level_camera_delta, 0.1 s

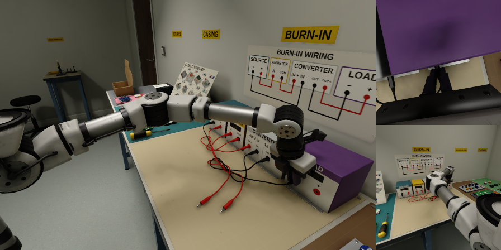R 311 412 464, 33 93 15, 43 -1 -90, 11. Base. Camera 466, -1 43 90, 100 2 0

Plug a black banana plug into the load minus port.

R500499500500500500489 B500500500
